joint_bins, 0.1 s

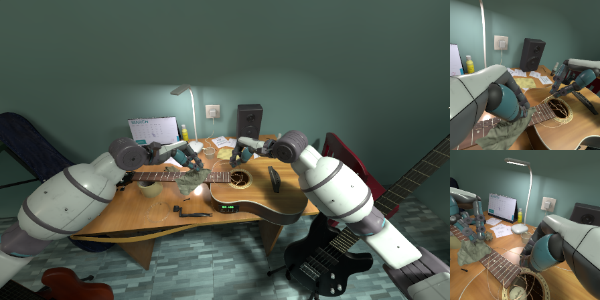R joints 55 38 -27 116 52 -62 34, 709 -94 157, 3 49 -87, 95 25 18, 0, tips 20 51 154, 25 64 155, 8 56 79. L joints 63 45 -39 114 67 -54 47, 688 51 172, -15 -66 -73, -97 24 -1, 0, tips 13 -52 153, 25 -65 155, 9 -56 79. Torso joints 425. Base. Head -6 40. Camera 225 -8 638, 76 -8 -64, -10 -99 0

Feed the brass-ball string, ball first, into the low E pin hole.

128 128 128 128 128 128 128 0 128 128 128 128 128 128 128 128 128 128 128 128 128 128 128 128 1 128 128 128 128 128 128 128 128 128 128 128 128 128 128 128
